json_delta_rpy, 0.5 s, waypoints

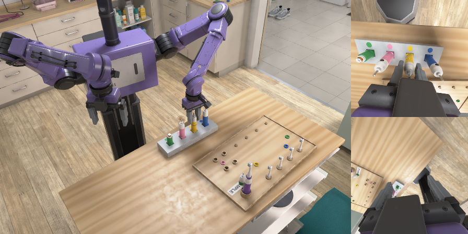R 475 -159 366, 0 0 -100, -57 -82 0, 94. L 357 233 111, 0 0 -100, -4 100 0, 33. Base. Camera 1244 -270 1004, -69 32 -65, 46 89 -5

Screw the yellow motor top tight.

{"right": {"position": {"x": 0.1, "y": 0.0, "z": 0.2}}, "left": {"position": {"x": 0.1, "y": 0.2, "z": 0.8}, "rotation": {"roll": 0.0, "pitch": 0.0, "yaw": 32.4}}, "base": {"forward": 0.0, "left": -0.1, "turn_left": 0.0}}
